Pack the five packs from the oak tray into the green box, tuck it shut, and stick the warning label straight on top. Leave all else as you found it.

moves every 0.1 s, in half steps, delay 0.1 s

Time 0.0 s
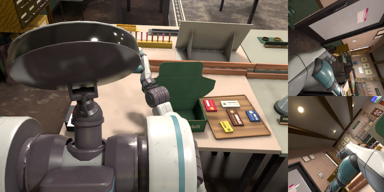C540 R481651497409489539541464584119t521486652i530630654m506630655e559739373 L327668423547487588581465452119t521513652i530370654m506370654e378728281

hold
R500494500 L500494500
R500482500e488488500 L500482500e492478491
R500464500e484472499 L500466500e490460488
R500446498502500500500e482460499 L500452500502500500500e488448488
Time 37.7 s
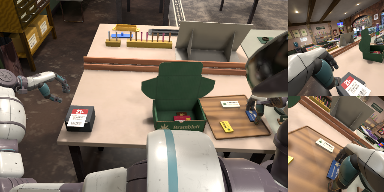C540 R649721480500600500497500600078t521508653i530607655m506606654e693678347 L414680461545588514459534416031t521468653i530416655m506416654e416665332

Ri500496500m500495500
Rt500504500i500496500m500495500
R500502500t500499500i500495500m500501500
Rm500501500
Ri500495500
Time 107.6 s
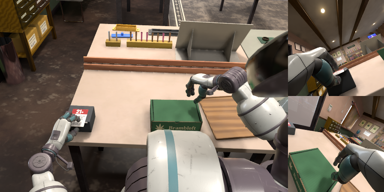C540 R565686472486598516454479586025t521535654i530581655m506581655e657689367 L430707441523556580499582443025t521464653i529420654m506419654e462707283

hold
Lt500498500i500501500m500501500
Lt500495500i500504500m500505500
Lt500495500i500505500
Lt500495500i500505500m500505500
Lt500495500i500505500m500505500
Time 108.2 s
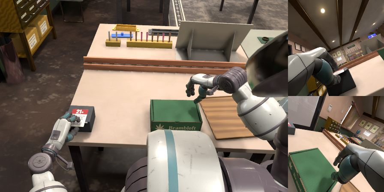C540 R565686472486598516454479586025t521535654i530581655m506581655e657689367 L430707441523556580499582443016t522460653i529424655m506423654e462707283

Lt500495500i500505500m500505500
Lt500495500i500505500m500505500
Lt500495500i500505500m500505500
Lt500495500i500505500m500505500
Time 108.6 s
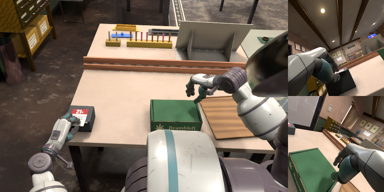C540 R565686472486598516454479586025t521535654i530581655m506581655e657689367 L430707441523556580499582443005t522454654i529430655m506429655e462707283

Lt500494500i500505500m499500500
Lt500496498i500502499m500502499
Lt501492497i500504498m500504498
Lt501489495i500507496m501506497
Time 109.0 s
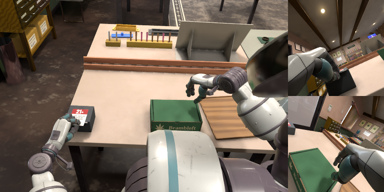C540 R565686472486598516454479586025t521535654i530581655m506581655e657689366 L430707441523556580498582443001t522452654i529432655m506429655e462707283

hold
hold
Lm500505498
hold
hold
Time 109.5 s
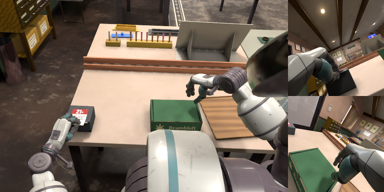C540 R565686472486598516454479586025t521535654i530581655m506581655e657689366 L430707441523556580498582443000t522450652i530433654m506430655e462707283

hold
Lt501492498
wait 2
R500500502500498500500 L500494500
R502500502500496500500 L500484502
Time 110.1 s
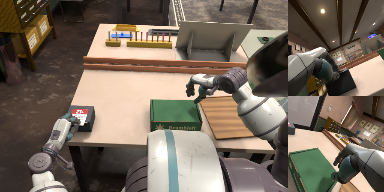C540 R565686472486598516454479586025t521535654i530581655m506581655e657689367 L430707441523556580498582443000t522450653i530433654m506429655e462707283

R502500502500494500500 L500472502
R502500502500492500500 L500462502
R505502503502490500500 L499452506
R507502503502488500500 L500444512
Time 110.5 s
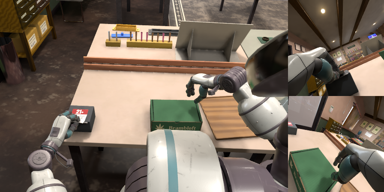C540 R565686472485598515450479584025t521535654i530581655m506581655e658688367 L430701442523556580499582443000t522449652i530433654m506431654e457705282

R507502503500486498500 L501438518
R507500505500486498500 L501434520e446468503
R507502505500486498500 L504428524e440464504
R507504505500486500500 L514428524
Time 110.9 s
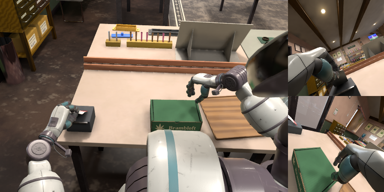C540 R566687473485598514442479579025t521535654i530581655m506581655e661685368 L430688445523556580499582443000t522449652i530433654m506432654e447699283

R505504503500486500500 L545446523500500500500
R507502505500486500500 L574468519498500500500
R507502505500484498500 L596488518
R507502505500484498500 L602494515498498500500e500500502
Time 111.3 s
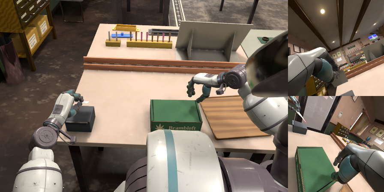C540 R567687474484598513434480572025t521535654i530581655m506581655e663683370 L441679450523557579499581442000t522449652i530433654m506432654e438692283

R505502505500486498500 L602500513e549540516
R507502505500486500500 L604500512e592568528
R507502505500486500500 L604502512498500498500
R507500505500486500500 L604500512
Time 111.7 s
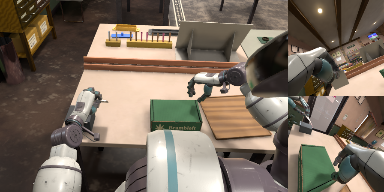C540 R569688474484598512426480565025t521535654i530581655m506581655e665681371 L461679452522558579499581441000t522449652i530433654m506432654e453704287

R507502503500486498500 L602502513496500501500
R505502503500486498500 L602502513
R505502505500484500500 L604500512498500500500e617544532
R507504505500484500500 L604502512498500500500e613536529
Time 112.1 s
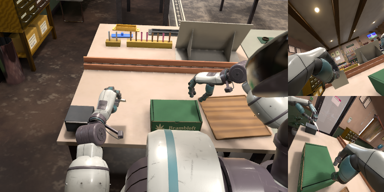C540 R570688475484598510420481557025t521535654i530581655m506581655e666679373 L482679455522559578499580440000t522449652i530433654m506432654e475714294

R509502505500486498500 L604502512496500501500i500508497e579522523
R507500505500486498500 L602500513e539508515
R505500505500486498500 L599500511498500498500e521504515
R503502504500486500500 L601502511498500498500e519504517
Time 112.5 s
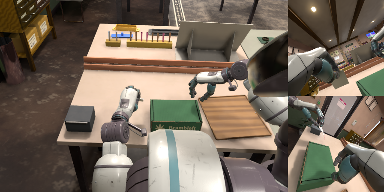C540 R571688476484598509414482548025t521535654i530581655m506581655e666676375 L503679457521561577499579438000t522449652i530433654m506432654e488717298

R505504503500490500500 L604502512e520506521
R505500503500492500500 L604500512498500500500e519504525
R505502503500494498500 L602500513498498500500e519502527
R502500502500494498500 L601500511e520502531
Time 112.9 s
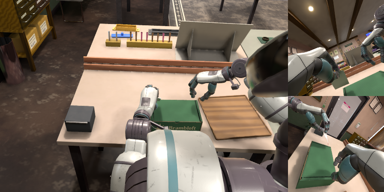C540 R572689477484598507411482542025t521535654i530581655m506581655e666675377 L523679459521562576500578437000t522449652i530433654m506432654e492718303

L597502511498500500500e520502531
L587502509e520502531
L565498509e513498526
L539502503498500500500e503498516
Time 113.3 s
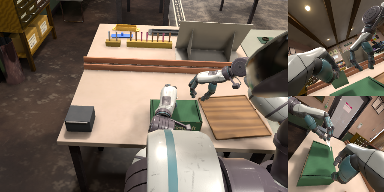C540 R572689477484599507410483540025t521535654i530581655m506581655e666675377 L542679462520562575500577436000t522449652i530433654m506432654e497718308

L519500503e492498512
Le483498509
hold
L500500500
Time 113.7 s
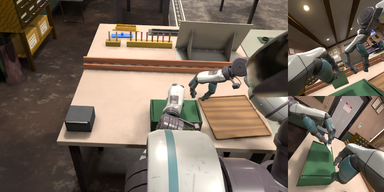C540 R572689477484599507410483540025t521535654i530581655m506581655e666675377 L546680462520563575500576436000t522449652i530433654m506432654e495718310

L502500500
hold
hold
L502510500500500498500e495498497
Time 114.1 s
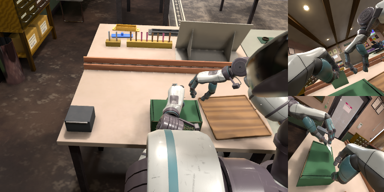C540 R572689477484599507410483540025t521535654i530581655m506581655e666675377 L546680462520563575500576436000t522449652i530433654m506432654e495718310

L504520501e489498494
L504530501500500498500e480498491
R498502500 L502534500e476498492
R490502502500498498500 L501534494e476498488
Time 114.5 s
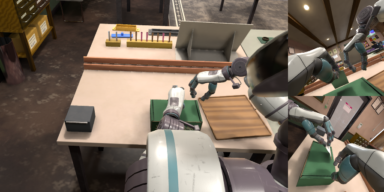C540 R572689477484599507410483540025t521535654i530581655m506581655e666675377 L547684462521563575501576435000t522449652i530433654m506432654e492717309

R480504501501494496500 L500528490e479498483
R460508501501490494500 L500524488e484498480
R441514500500486490500 L500524486e484498480
R427516501502484486500 L500526488500500498500e485498482
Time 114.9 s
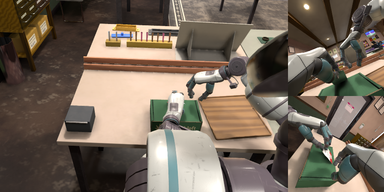C540 R567690477487599507408486536025t521535654i530581655m506581655e660674381 L547689460521563575501576436000t522449652i530433654m506432654e489717305

R423518501502482486500 L498526490e487498484
R423518501502480486500 L499524492e493500485
R427520501502482486500 L501522492e501500484
R437522501502484487500 L501520494e505502485
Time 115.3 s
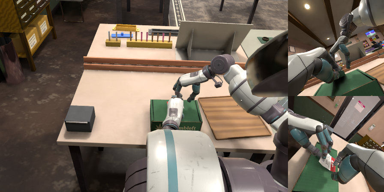C540 R552694477497600506403495523025t521535654i530581655m506581655e648670389 L547694458521563575502576435000t522449652i530433654m506432654e488717302

R451526498501488492500 L501516496e504500489
R471526499 Le501502494
R488524500500498498500 L500502500
R498520500
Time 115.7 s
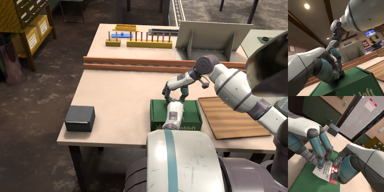C540 R543699477501600507401500517025t521535654i530581655m506581655e642670391 L547697457521563575502576435000t522449652i530433654m506432654e488717301

R500516500
R502512500
Ri500501500
hold
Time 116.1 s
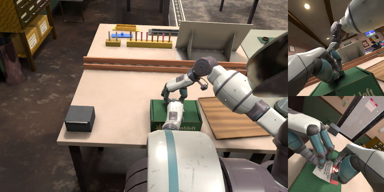C540 R543701477501600506401500516025t521535654i530580655m506581655e642670391 L547697457521563575502576435000t522449652i530433654m506431654e488717301

hold
hold
R502510502 L500502500t500497499i499504499m500502499
R502512502i500502501 Lt500499500i500500501m500501500
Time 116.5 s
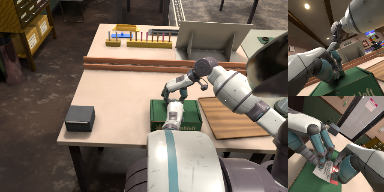C540 R543701477501600506401500516025t521535654i530580654m506581655e642670391 L547697457521563575502576435000t522449652i530433654m506431654e488717301

L500504500t500501500i500499500m500499500
R502514502 L500506502
Rt500500499 Lt500501500i500499499m500498500
L500504502t500502500i500498500m500498500
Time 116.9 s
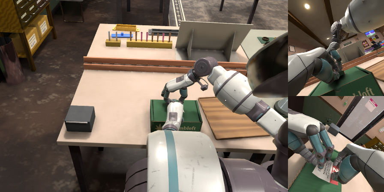C540 R543701477501600506401500516025t521535654i530580654m506581655e642670391 L547698457521563575502576435000t522450653i530432654m506431654e489717300

L500504500t500506500i500495500m500495500
Ri500503501 Lt500509500i500494500
Rt500500501 L500502500t500509500i500496500
Ri500504501 L500500500t500508500
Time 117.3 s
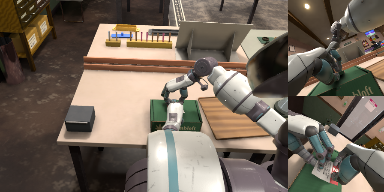C540 R543701477501600506401500516024t521535653i530579654m506581655e642671391 L547699457521563575502576435010t521457653i530427654m506426654e489717300

L500500498i500499501m500499500
L499500494t501503501
Ri500504501
R502514502 L501498494t501500501
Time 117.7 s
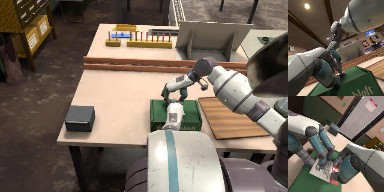C540 R543701477501600506401500516024t522536654i530580654m506581655e642670391 L547699456521563575502576435017t521463653i530425655m506425654e489717299

Ri500505501
Lt502499500
L500500498t501497500
Rt499499499
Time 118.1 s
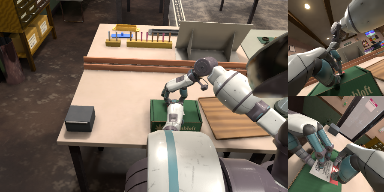C540 R543701477501600506401500516024t522536653i530580654m506581655e642670391 L547698455521563575502576436017t522462654i530425655m506425654e489717298

Rt499498499 Lt499498500
hold
Rt500499500
Rt500501501
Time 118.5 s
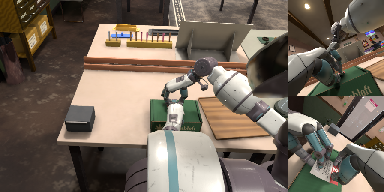C540 R543701477501600506401500516025t521535653i530580654m506581655e642671391 L547698455521563575502576435014t521460654i530425655m506425654e489717298

hold
Ri500505502
hold
L499504504
hold
Ri500506501
hold
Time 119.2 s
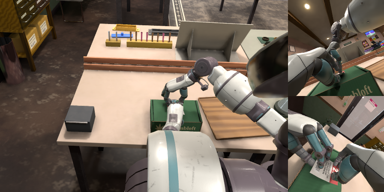C540 R543701477501600506401500516025t521536654i530580655m506581655e642671391 L547699456521563575502576435014t521460654i530425655m506425654e489717298

hold
R500502502500500500500
hold
R498502502
hold
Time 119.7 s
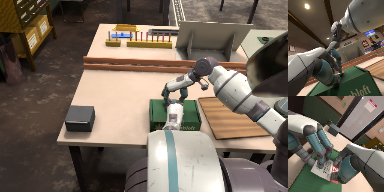C540 R543700477500600506401499516026t521536654i530584655m506581655e642671391 L547699456521563575502576435014t521460654i530425655m506425654e489717299

Ri500501500
hold
R500500500i500500499
Ri500499500
Ri500498500
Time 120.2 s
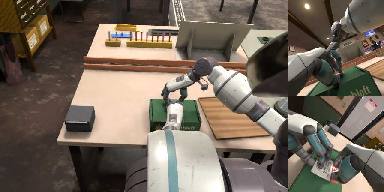C540 R543700477501600506401500516026t521536654i530584655m506581655e642670391 L547699456521563575502576435014t521460654i530425655m506425654e489717298

Ri500497500
Rt500498500i500500499m500502500 L499500496
Ri500501500 L500500488
Ri500501500 L500500478
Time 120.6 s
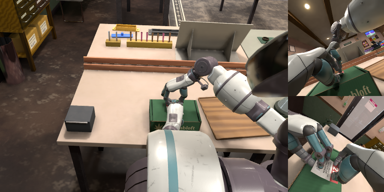C540 R543700477501600506401500516027t521535654i530582654m506582655e642670391 L547699455521563575502576435014t521460654i530425655m506425654e489717298

L500500467
L497492460
L489480451498502500500
L469470453496508501500
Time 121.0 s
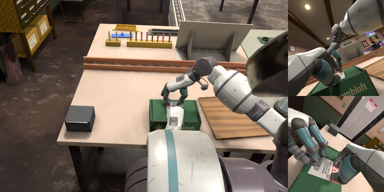C540 R543700477501600506401500516029t521534654i530583655m506583655e642670391 L547697449521563575502576435014t521460654i530425655m506425654e487716291

R500496498502500498500 L439468466490516502500e376466501
R500492490 L412468483484522503500e347450519
R499490472 L399470493482526501500e336434527
R501498461 L398470496482526501500e336418527
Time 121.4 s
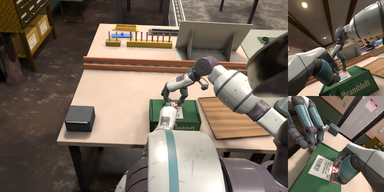C540 R543699476502600507401500516029t521534654i530583655m506583655e643671390 L534691442528569567493571430014t521460654i530425655m506425654e460707293

R502510463 L399470493482526503500e344408523
R502516475 L401466493484526503500e351396520
R500520486 L401470493482526501500e361386516
R499514496 L404472495482526501500e375382514
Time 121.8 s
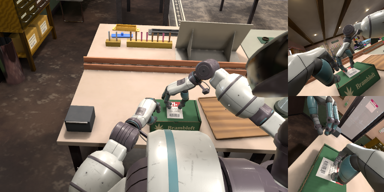C540 R543701469502600507401500516029t521534654i530582655m506583655e646674387 L514686440538576553479563425014t521460654i530425655m506425654e430687296

R500512500 L410474496484524501500e397388512
R500508500 L426478497486520500500e422408510
R502496500 L449484499490514500500e446430507
R500488490i500502501 L470492501494508499500
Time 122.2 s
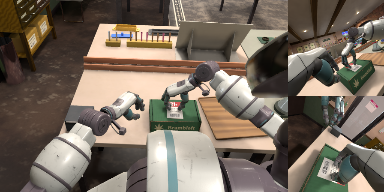C540 R543701469501600507401500516028t521533654i530582654m506583655e646674387 L498681438544581538466554423014t521460654i530425655m506425654e413668298

R501484469 L488496500
R500490455 L496498499
R501506457i500499500
R501516471
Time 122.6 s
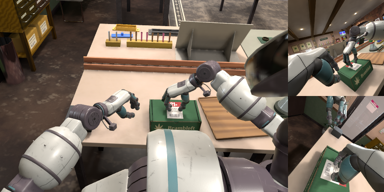C540 R543699463502600507401500516029t521534654i530584655m506583655e649676385 L495680438545582536465553423014t521460654i530425655m506425654e411665298

R500520488
R500516498
R500512500
R502508502496500499500i500501500
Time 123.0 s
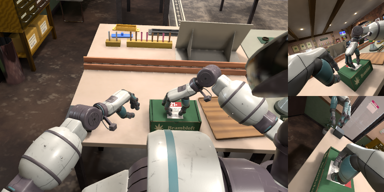C540 R543701461501600508401500516028t521533654i530581655m506583655e650677383 L495680438545582536465553423014t521460654i530425655m506425654e411665298

R503496504489500498500
R507486505487500498500i501502500
R519482507
R530490507i500500499
